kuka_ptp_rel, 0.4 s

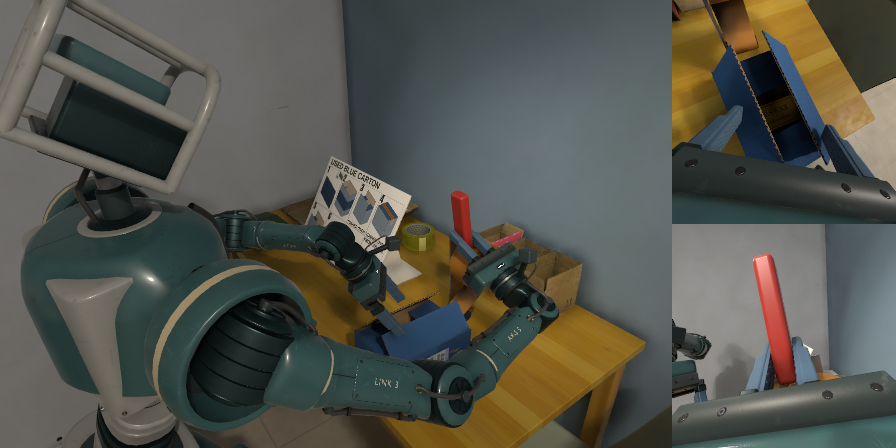R joints 48 19 -22 42 -36 82 -109, 614 -145 288, 16 89 42, 95 -25 18, 22. L joints 60 12 -75 101 -136 73 32, 454 -108 159, 36 -45 -82, -77 -64 1, 101. Torso joints 395. Base. Camera -108 -577 756, 58 67 -46, 72 -69 -7

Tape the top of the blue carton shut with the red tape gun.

R: PTP_REL {A1 -0.59, A2 -1.34, A3 -0.22, A4 -3.96, A5 -0.26, A6 2.41, A7 -3.47}
R: GRIP(0.3)
L: PTP_REL {A1 0.09, A2 2.28, A3 -0.56, A4 -3.12, A5 8.33, A6 -7.01, A7 -15.60}
L: GRIP(71.1)
